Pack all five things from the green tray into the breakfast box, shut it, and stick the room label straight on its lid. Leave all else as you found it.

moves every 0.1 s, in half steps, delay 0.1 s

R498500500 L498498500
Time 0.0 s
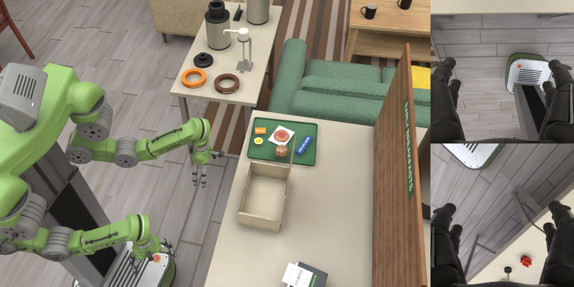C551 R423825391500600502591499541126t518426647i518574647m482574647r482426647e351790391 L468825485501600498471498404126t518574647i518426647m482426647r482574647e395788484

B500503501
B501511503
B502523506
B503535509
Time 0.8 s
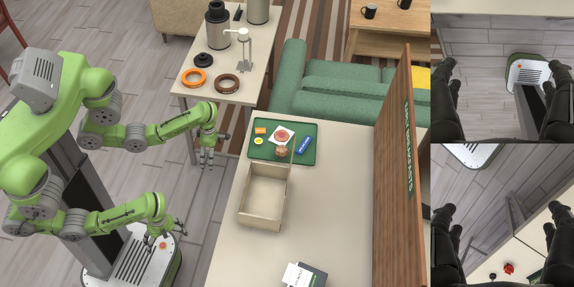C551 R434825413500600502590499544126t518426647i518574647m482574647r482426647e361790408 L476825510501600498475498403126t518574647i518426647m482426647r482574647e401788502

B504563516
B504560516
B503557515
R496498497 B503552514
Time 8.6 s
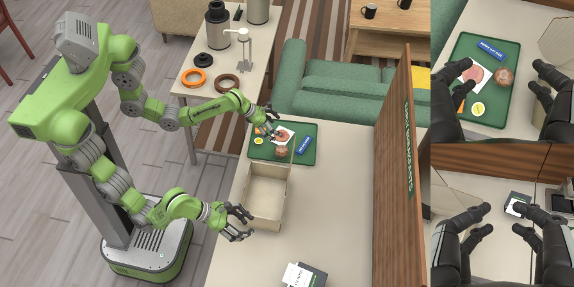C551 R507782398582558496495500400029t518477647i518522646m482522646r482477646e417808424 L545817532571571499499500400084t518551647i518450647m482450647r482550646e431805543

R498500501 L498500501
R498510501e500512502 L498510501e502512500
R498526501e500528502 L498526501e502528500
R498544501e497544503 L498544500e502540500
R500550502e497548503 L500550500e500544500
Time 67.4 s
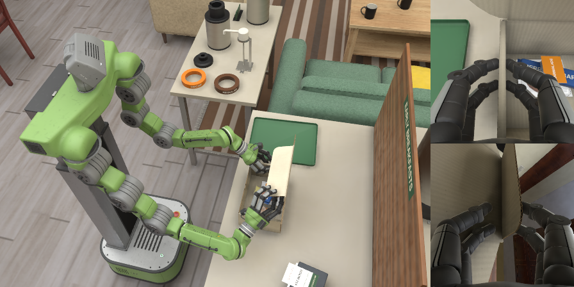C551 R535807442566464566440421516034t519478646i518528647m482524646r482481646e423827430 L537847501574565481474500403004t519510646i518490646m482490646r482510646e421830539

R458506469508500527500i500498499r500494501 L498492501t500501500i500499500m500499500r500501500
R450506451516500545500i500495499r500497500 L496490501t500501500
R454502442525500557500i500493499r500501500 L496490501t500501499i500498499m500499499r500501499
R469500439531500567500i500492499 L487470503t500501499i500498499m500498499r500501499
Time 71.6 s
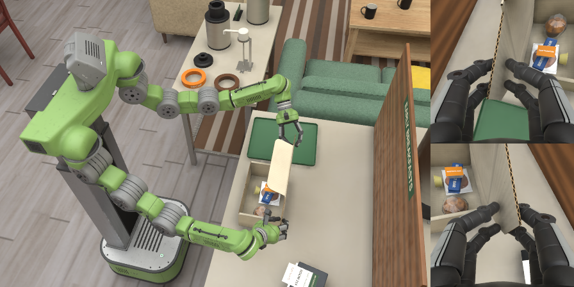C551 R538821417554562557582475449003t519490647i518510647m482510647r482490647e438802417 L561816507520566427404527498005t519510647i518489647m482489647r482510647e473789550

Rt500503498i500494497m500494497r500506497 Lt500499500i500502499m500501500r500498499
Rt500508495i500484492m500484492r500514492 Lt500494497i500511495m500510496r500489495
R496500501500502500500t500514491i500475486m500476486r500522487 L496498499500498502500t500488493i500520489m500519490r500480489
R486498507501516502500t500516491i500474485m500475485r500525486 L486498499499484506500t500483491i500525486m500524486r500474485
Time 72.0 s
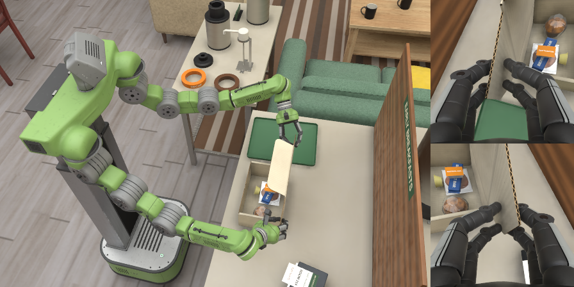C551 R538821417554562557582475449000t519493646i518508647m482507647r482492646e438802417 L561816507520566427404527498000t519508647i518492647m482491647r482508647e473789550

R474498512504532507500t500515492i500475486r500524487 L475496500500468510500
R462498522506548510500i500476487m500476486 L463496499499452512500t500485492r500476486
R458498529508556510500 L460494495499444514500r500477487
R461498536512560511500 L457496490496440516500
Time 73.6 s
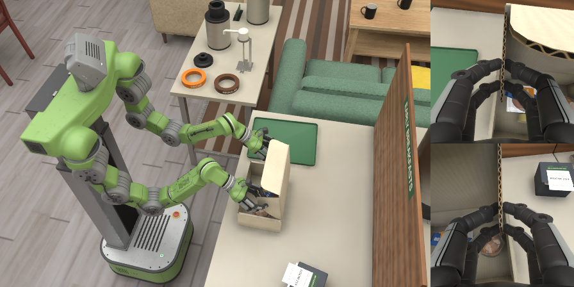C551 R523824440579554472466502406000t519493646i518506646m482506646r482493646e414833454 L541818496579559485483498401000t518507646i518494646m482493645r482506646e433818532

R468550505483494451500 L458544511490506448500
R475550502483492453500 L467546511493508451500
R481546502485492459500 L473542508494508457500
R489530502490494475500 L483526504496506472500
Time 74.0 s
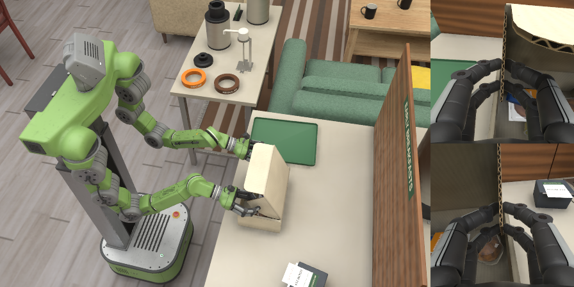C551 R518831441593522471469503405000t519493646i518506646m482506646r482493646e390843453 L534826499594529479479497402000t518507646i518494646m482493645r482506646e411833541

hold
hold
L500502498
Lt500488494i500517492m500516493r500482491
L499500498t500496498i500506497m500506498r500494497
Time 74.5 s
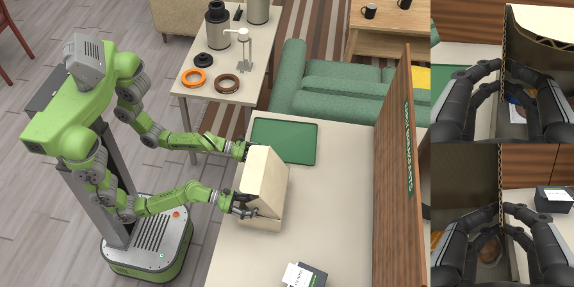C551 R517833441595515472471503404000t519493646i518506646m482506646r482493646e383845452 L532828499595520477477497403000t518507646i518494646m482493645r482506646e405836544

L496500499t500501500i500499500m500499500r500501500
L494500501t500501500i500499500m500499500r500501500
L487498501t500502500i500499500m500498500r500501500
L463492510505502503500t500502500i500499500m500498500r500502500
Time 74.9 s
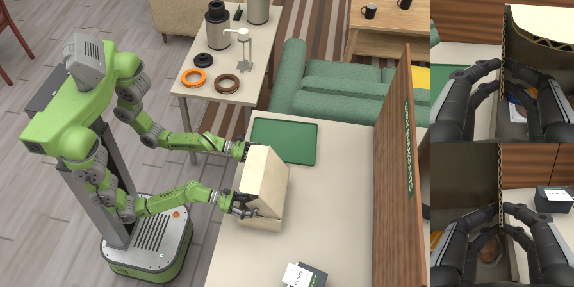C551 R517834441595515472471503404000t519493646i518506646m482506646r482493646e383845452 L532828499595520477477497403001t518509646i518491647m482490646r482508647e404836545

L434486519515504508500t500506500i500495500m500495500r500507500
L417484530535508506500t500511500i500488499m500488500r500512500
L415482535555510503500i500487499m500487500r500511500
L421482537566512499500i500492500m500493500
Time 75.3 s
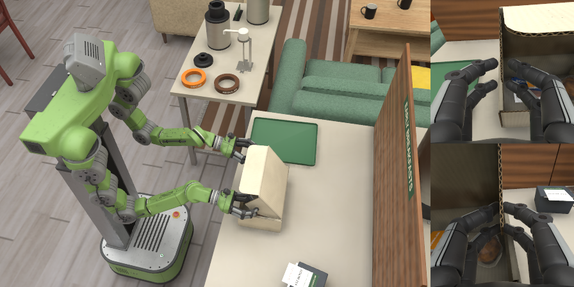C551 R517834441595514472471502404000t519493646i518506646m482506646r482493646e383845452 L518825504593527477473513405017t518517646i518484646m482483646r482515647e396834548

L431480533569514496500i500498501m500499501r500503500
L447472522566520497500t500506501i500496501m500496501r500507500
L462464512564528499500t500511500i500490500m500491500r500511499
L480452499561536502500t500516500i500485500m500485500r500516500
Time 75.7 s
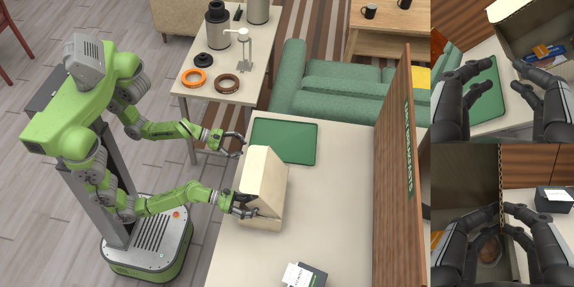C551 R517834441595515472471502404000t519493646i518506646m482506646r482493646e384845452 L506820509592535481463554424030t518523647i518477647m482477647r482523647e386831554

Rt500516492m500479489r500525486 L493442488556540505500i500487500r500513500
L508434477552544508500m500492500
L517432471549548510500
L520428468549550510500
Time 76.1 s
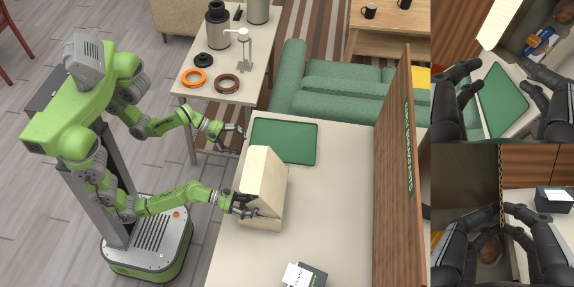C551 R517834441595515472471502404000t519493646i518506646m482506646r482493646e384845452 L505809506583547471445575464058t518537646i518463647m482464647r482537647e393826549

L520428468549548510500
L521430464550548514500e617422456
Re498490500 L524436459549544520500e626412448
Re498496500 L529446447543532529500e624398437
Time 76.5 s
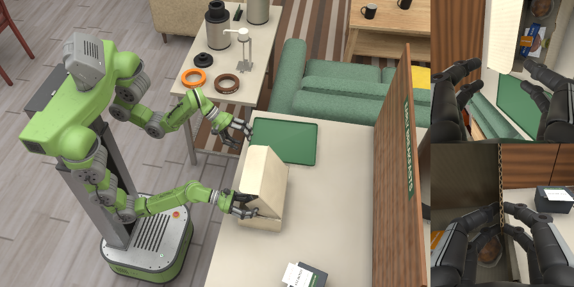C551 R517834441595515472471502404000t519493646i518506646m482506646r482493646e383844452 L509795499567565465434574512059t518537646i518463647m482463647r482537647e415814541

Re500506500 L531464440538518538500e611390432
Re504504501 L534474436533504543500e593380430
L536492437526492545500
L536506437520482546500
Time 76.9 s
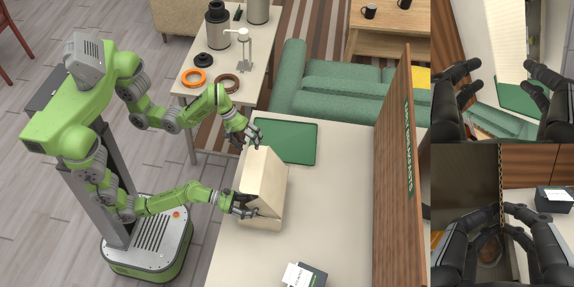C551 R517834441595515472471502404000t519493646i518506646m482506646r482493646e383844452 L515789487543588478420548536059t518537646i518463647m482463647r482537647e438792527

L535520439518478545500
Re501500502 L532530442516476543500e572404441
L524548459512482534500e562450455
L515566479507490522500
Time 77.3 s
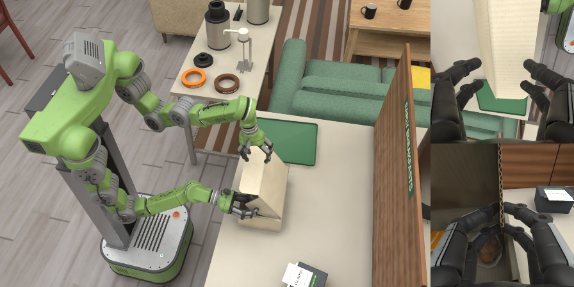C551 R517834441595515472471502404000t519493646i518506646m482506646r482493646e383844452 L522794474514599495405515527059t518537646i518463647m482463647r482537647e452768515

L507574496502496507500
L504568501499498496500
L506556499496500489500
L513548497496500491500
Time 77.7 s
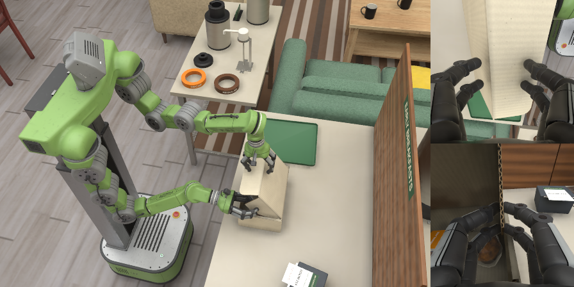C551 R517834441595515472471502404000t519493646i518506646m482506646r482493646e383844452 L523807473510599497404511524059t518537646i518463647m482463647r482537647e456772512

L517538496500500500500
L519532496502500509500t500498500i500502500m500502500r500498500
L515520499502500509500i500503500m500503500r500497500
L508512500t500494500i500508499m500508499r500491499
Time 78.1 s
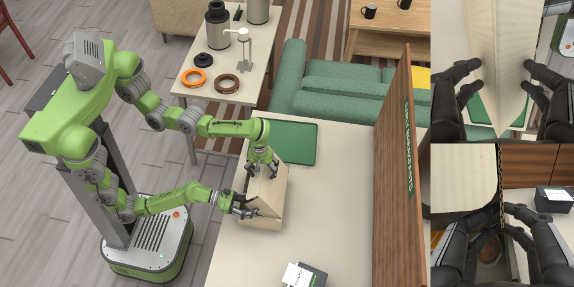C551 R517834441595514472471502404000t519493646i518506646m482506646r482493646e383844452 L527815472508600498403508525057t518536646i518464647m482464647r482537646e459776511

Lt500494499i500509498m500509498r500491499
Lt500493499i500509498m500509498r500490499
L498502501t500494499i500508499m500507499r500491499
hold
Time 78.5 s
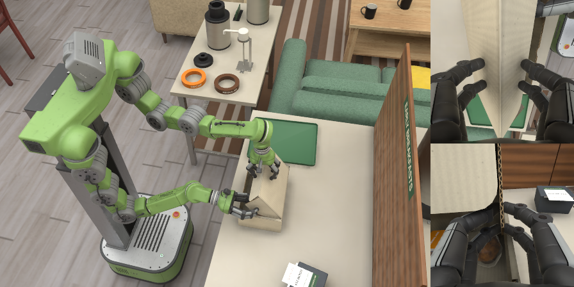C551 R517834441595514472471502404000t519493646i518506646m482506646r482493646e383844452 L528816472508600498403508525048t518532646i518468646m482469646r482533646e460777511

Lt500497500i500506500m500505500r500494500
Rt500517491i500479489m500479490 Lt500499500i500504500m500503500r500497500
Rt500514492i500482490m500482491r500522488 Lt500501500i500502500m500501500r500499500
R498500501t500506497i500492497m500492497r500509496 Li500501500r500499500
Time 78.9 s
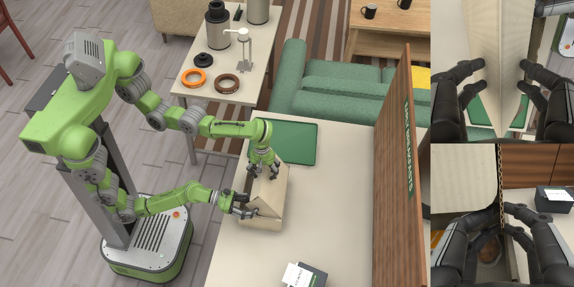C551 R517834441595514472471502404000t519493646i518506646m482506646r482493646e383844452 L528816472508600497403509525047t518532646i518468646m482469646r482532647e459777511

R495498503t500499500i500500501m500500499r500499500 Lm500500501r500500499
R493498502t500499500i500501500m500501500r500499500 Li500501500
R491498504t500498500i500501500m500501500r500498500 Li500499500r500499500
R470498507t500498500i500502499m500501500r500498500 Lt500500501
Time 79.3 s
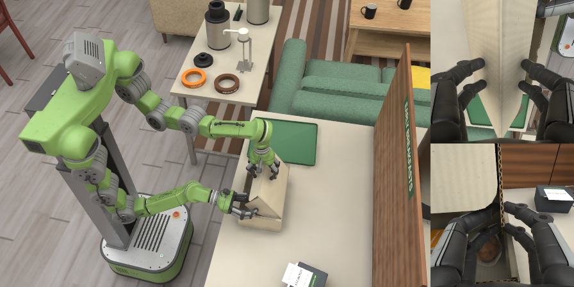C551 R517834441595515472471502404001t519491646i518508647m482509647r482491647e383844452 L528816472508600498403508525050t518533646i518468646m482468647r482534646e459777511

R443496513500498500500t500496500i500504499m500504499r500495500 L498502501t500499500i500501500m500501499r500498500
R423494514498498501500t500490500i500512499m500511499r500490500 L486514505496500489500t500495499i500507499m500506498r500492499
R419490512493496504500i500513499m500511500 L471530508494500474500t500494499i500508499m500507498r500491499
R437486495476492515500i500509500m500508500r500493500 L461544509490500463500m500507499
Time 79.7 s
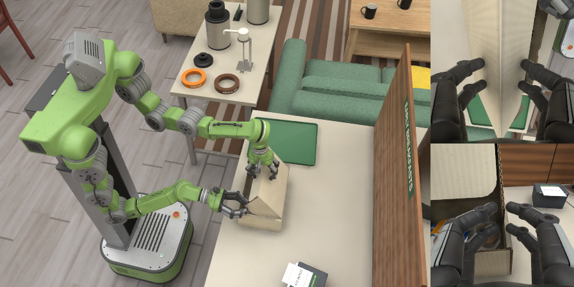C551 R505833444595515473473501404015t519484646i518515646m482515646r482485647e373844452 L527817472513599496404513525048t518532646i518468646m482469646r482533646e458779511

R467480476459488525500i500503500 L458550511490500456500
R492476457445486532500i500499501 L463556510488500454500i500507499m500507499
R503478445440486535500t500499501i500500501r500498500 L467558509490500456500t500498499i500506499m500506499r500495499
R519488428443486534500m500501501 L471546508492500471500t500499500i500502500m500502500r500498500
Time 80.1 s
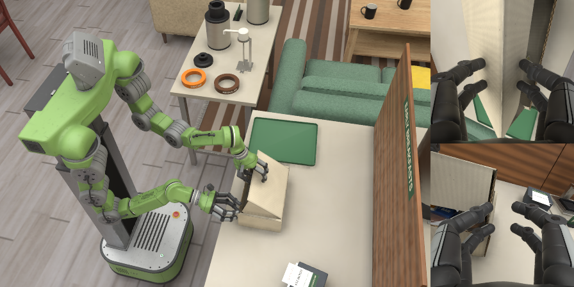C551 R499829436593526475486463408025t519480646i518521647m482520646r482480647e370844452 L519828474546588488415547522045t518531646i518469646m482470646r482531646e436810521

R537502412447486533500t500499500r500499500 L478532507498500491500t500501500i500499500m500499500r500501500
R557518398452486530500 L480516506505500515500i500499500m500499500
R569526391454488528500 L480506506510500535500t500502500i500499500m500499500r500502500
R577534393454488528500 L480502506511500540500t500502500i500500499r500501500
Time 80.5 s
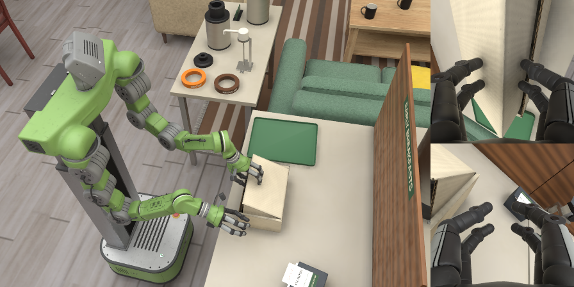C551 R507832419590535473503436424026t519479646i518521647m482521647r482479647e381843450 L515832475544589488414545522053t518533646i518464647m482464646r482534647e432813523

R580538396449488531500 L478510507509500533500t500504500i500499500m500499500r500504500
R580542406443486534500 L478526507t500506500i500496500m500496500r500506500
R578544416440484535500 L480540507501500504500t500505500i500496500m500496500
R568542432445486532500 L485544505499500496500i500497500m500497500
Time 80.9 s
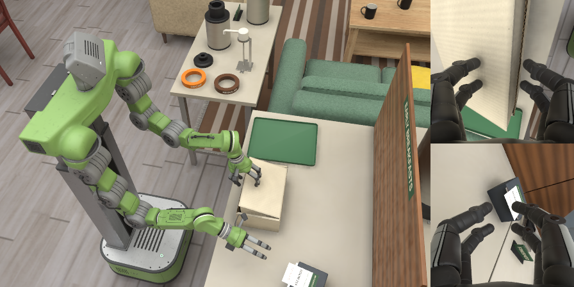C551 R524840398584544467526416453026t519479646i518521647m482521647r482479647e400839443 L511835476527596493407528524061t518538646i518460646m482460646r482538647e437806520

R556534448455490526500 L491540504498500493500
R534520469472494516500 L495530503498500493500
R513508489488498507500 L498524501
L498514501i500501500m500501500
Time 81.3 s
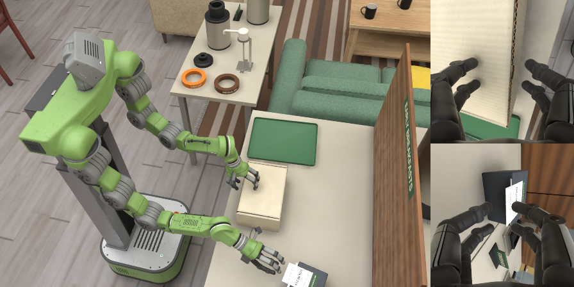C551 R534846388579547460542412478026t519479646i518521647m482521647r482479647e413833438 L510843476531595492408532523065t518539646i518458646m482458646r482540647e432813523

Li500502500m500502500
Lt500501500
Li500503500
Lm500504500
Li500504500
R501498502 L500502502500500500500
Li500504500m500505500
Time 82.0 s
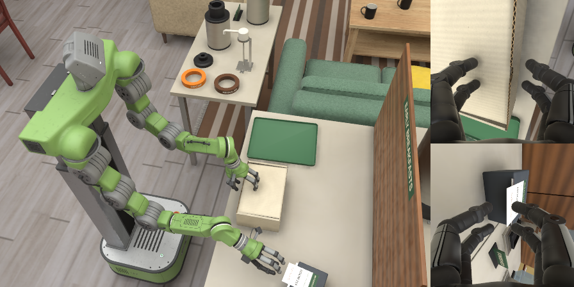C551 R534846388578547460542412478026t519479646i518521647m482521647r482479647e413833438 L510844476531595492408532523066t518540646i518458646m482458646r482540647e432813523

Li500505500m500505501
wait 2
Lm500505500
R504500499 L500494502
R520502493498500500500 L501472502498496501500i500503501m500506500
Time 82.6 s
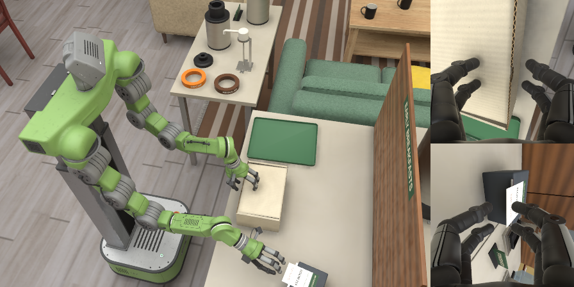C551 R534846388578547460542412478026t519479646i518521647m482521647r482479647e413833438 L510843476532595492408533523064t518540646i518460646m482458647r482540647e432813523

R532504485t500504501i500495500m500494500r500505500 L510452509494488501500i500501500
R535506482499498498500t500509501i500494500 L527448523484472500500i500498500m500499500
R528506484499498498500t500505500i500494500m500494500r500505500 L543460537475456502500m500497500
R516502492499500498500t500506500i500494500m500494500r500505500 L553466546468444505500e528486519
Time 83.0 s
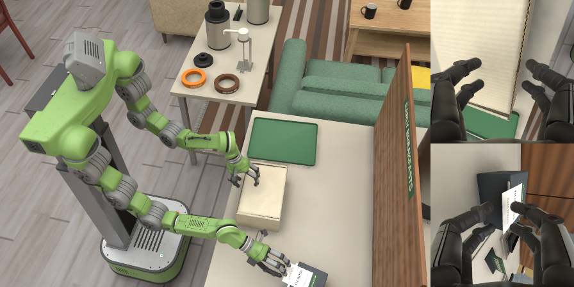C551 R540847385579546460541411479019t519483647i518518647m482518647r482482647e418830436 L513836478532594490407533513062t518540646i518462647m482464647r482540647e434809523

R507498498t500506500i500494500m500494500r500505500 L555470546466440504500t500496500i500505500m500506500r500496500e530490522
Rt500506500i500494500m500494500r500505500 L553472546464438504500t500490500i500511500m500512499r500490500e525492523
Rt500506500i500494500m500494500r500506500 L549474545465438502500t500488500i500512500m500512499r500488500
Rt500506500i500494500m500494500r500505500 L547476544465436502500t500488500i500512500m500512500r500488500
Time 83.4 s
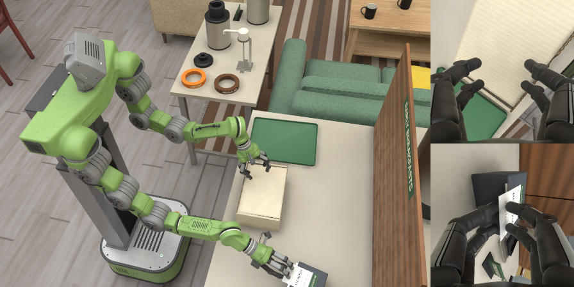C551 R542848384579545459540411480005t519490647i518512647m482511647r482487647e420829435 L524830486534592481409527467056t518536646i518465647m482466647r482536647e439807528

Ri500494500m500494500r500506500 L547478544464436504500t500488500i500512500m500512500r500488500
Rt500502499i500497499m500497499r500503500 L549474545464438504500t500489500i500512500m500511500r500488500
Rt500507496i500489495m500489495r500508496 L551472545468444503500t500489500i500511500m500505500r500488500
Rt500513492i500481489m500481489r500516491 L549472543475454502500t500495500i500506500m500505500r500495500
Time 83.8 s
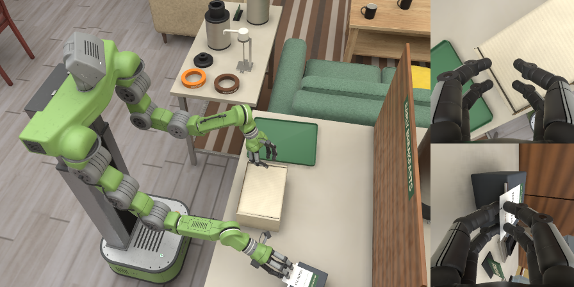C551 R542848384579545459540411480000t519493648i518509648m482508648r482492647e420829435 L536825496542587475437508422023t518519646i518481647m482482647r482520647e444804533

Rt500518490i500475485m500475485r500522487 L539476534484468500500i500501500m500501500r500498500
Ri500476486r500521488 L519486517492484500500t500497499i500507498m500508498r500494498
Rt500516492i500477487m500476487r500520489 L503496505t500499500i500501500m500501500r500498500
L498498500500500498500t500497499i500506498m500505498r500494498
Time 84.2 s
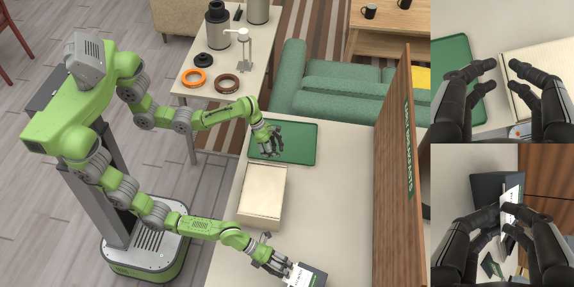C551 R542847384580545459540411480000t519495646i518507646m482506646r482494645e420829435 L543821502546585475453499412014t518515646i518485647m482484646r482516647e446802535

Rr500519490 Lt500501501i500498501m500499501r500501501
Lt500500501
R493496502 Lr500502501
R488476505500500500500 Li500499500
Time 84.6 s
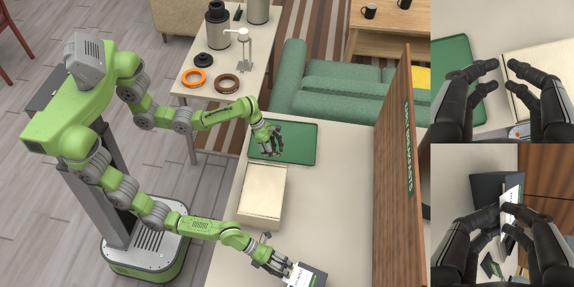C551 R543847384580545459540410480000t519495646i518507646m482506646r482494645e420829435 L543821502547585475453499412011t518514647i518487646m482486646r482513646e446802535

R484452508
R479422511499500498500 L495496503
R480412522499496498500
R483428547500486498500
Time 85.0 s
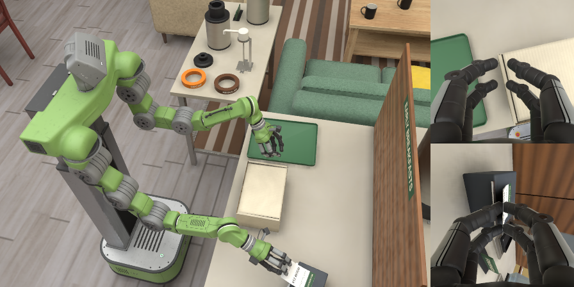C551 R540839385580544459539410480000t519496646i518507646m482506646r482495645e419829436 L543821502547585475453500412012t518514647i518486646m482486647r482514647e446802535

R480454573500478498500
R479474596500476498500
R476484607500480500500
R475488615500488500500
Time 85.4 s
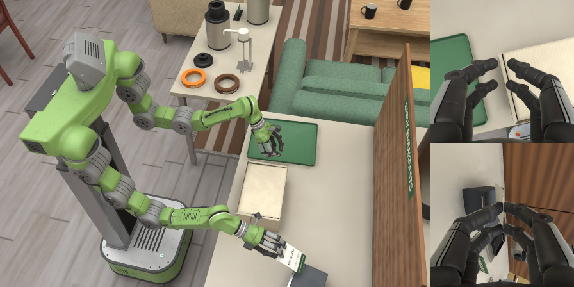C551 R536828398585543469540410485000t519496646i518507646m482506646r482495645e415831439 L543821502547585475453500412012t518514647i518486646m482486647r482514647e446802535

R472488617
R474490617e480520542 Le502498499
R475488613
R475490613
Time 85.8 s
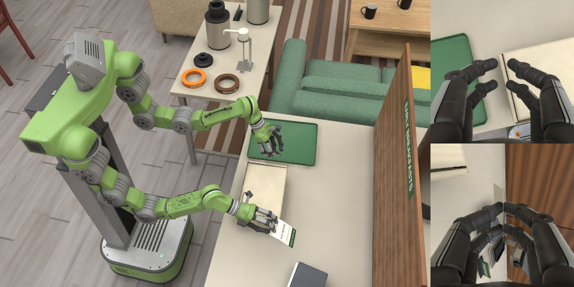C551 R531826422586543473541410488000t519496646i518507646m482506646r482495645e410835447 L543821502547585475453500412012t518514647i518486646m482486647r482514647e446802535

R473486613
R473488613500498500500i500476487m500477487r500517492
R473492613500496500500
R475496613500494498500
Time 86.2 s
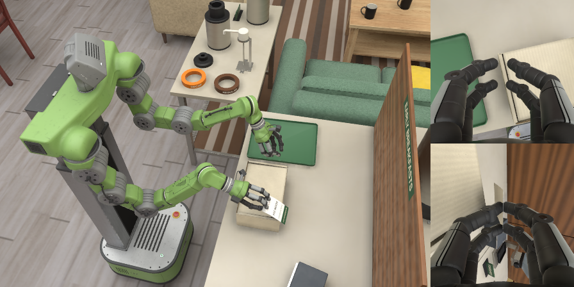C551 R526824445586543474541410488000t519496646i518507646m482506646r482495645e407837455 L543821502547585475453500412012t518514647i518486646m482486647r482514647e446802535

R476498607500492498500
R480500592500492500500
R486500569
R492500535
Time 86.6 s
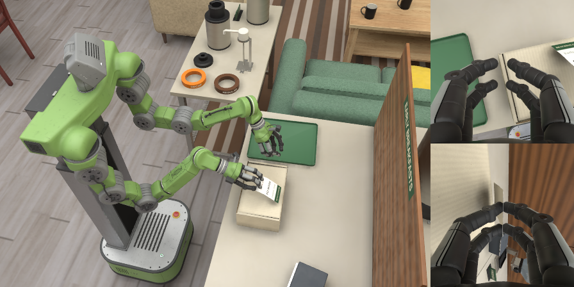C551 R522823467588542477541409490000t519496646i518507646m482506646r482495645e404837461 L543821502547585475453500412012t518514647i518486646m482486647r482514647e446802535

R496500509500498500500
hold
hold
hold
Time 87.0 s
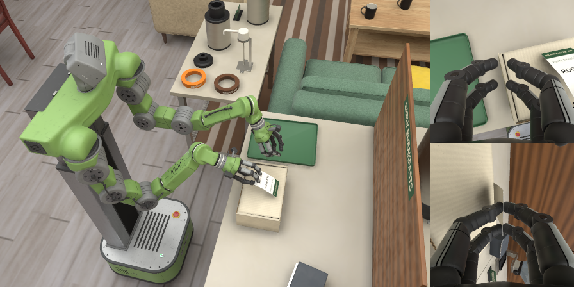C551 R521823472588542479541409490000t519496646i518507646m482506646r482495645e404837463 L543821502547585475453500412012t518514647i518486646m482486647r482514647e446802535

hold
R497500497
hold
hold
hold
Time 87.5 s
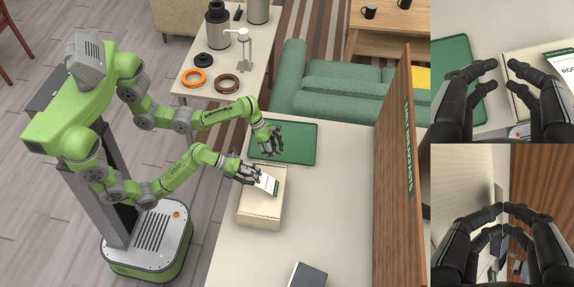C551 R521824471588542479541409490000t519496646i518507646m482506646r482495645e404837462 L543821502547585475453500412012t518514647i518486646m482486647r482514647e446802535

R494514499500500502500
R490530500501500504500 L497498495501500502500
R485540503503500513500 L499502471506500510500
R481536504506500520500 L501508443512500519500
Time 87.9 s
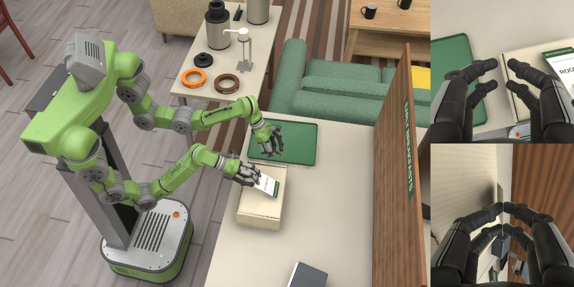C551 R520827471587544479543410490000t519496646i518507646m482506646r482495645e402838462 L543821502546585475453499412012t518514647i518486646m482486647r482514647e446802535

R481532504508500527500 L503514420514500526500
R483530502508500529500 L502518412516500528500
R491516502506500520500 L499524411513500524500
L496530413508500516500
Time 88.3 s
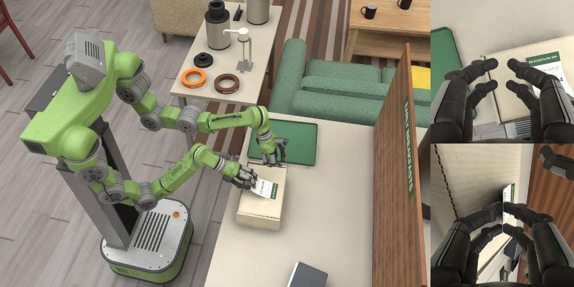C551 R516835472578560481559420486000t519496646i518507646m482506646r482495645e405836463 L543825486529595485453500412012t518514647i518486646m482486647r482514647e458788522

R496498501 L493538416
L493540424
L494542449
L496538474
